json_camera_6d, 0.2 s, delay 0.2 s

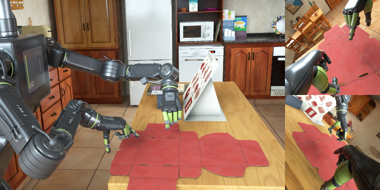R -72 173 1169, 35 86 37, 88 -44 20, 71, tips 15 -12 123, 15 105 124, 6 43 75, -10 40 67, -22 39 59. L 96 126 1245, 4 96 26, 4 -26 96, 29, tips 16 -16 107, 16 -77 108, 6 -44 75, -10 -40 66, -21 -39 60. Base. Camera 518, -4 -96 -27
{"right": {"position": [-0.072, 0.173, 1.169], "rotation": [-0.334, -0.261, 0.906, 0.877, -0.438, 0.197], "gripper": 0.071, "thumb": [0.015, -0.012, 0.123], "index": [0.015, 0.105, 0.124], "middle": [0.006, 0.043, 0.075], "ring": [-0.010, 0.040, 0.067], "little": [-0.022, 0.039, 0.059]}, "left": {"position": [0.096, 0.126, 1.245], "rotation": [-0.998, 0.028, 0.052, 0.043, -0.264, 0.964], "gripper": 0.029, "thumb": [0.016, -0.016, 0.107], "index": [0.016, -0.077, 0.108], "middle": [0.006, -0.044, 0.075], "ring": [-0.010, -0.040, 0.066], "little": [-0.021, -0.039, 0.060]}, "base": [0.000, 0.000, 0.000]}

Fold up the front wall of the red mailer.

{"right": {"position": [-0.098, 0.188, 1.157], "rotation": [-0.421, -0.237, 0.875, 0.774, -0.598, 0.210], "gripper": 0.071, "thumb": [0.016, -0.011, 0.123], "index": [0.015, 0.105, 0.124], "middle": [0.006, 0.043, 0.075], "ring": [-0.010, 0.040, 0.067], "little": [-0.021, 0.039, 0.060]}, "left": {"position": [0.095, 0.181, 1.219], "rotation": [-0.998, 0.034, 0.054, 0.044, -0.259, 0.965], "gripper": 0.029, "thumb": [0.016, -0.016, 0.107], "index": [0.015, -0.077, 0.108], "middle": [0.006, -0.044, 0.074], "ring": [-0.010, -0.040, 0.066], "little": [-0.021, -0.039, 0.060]}, "base": [0.000, 0.000, 0.000]}
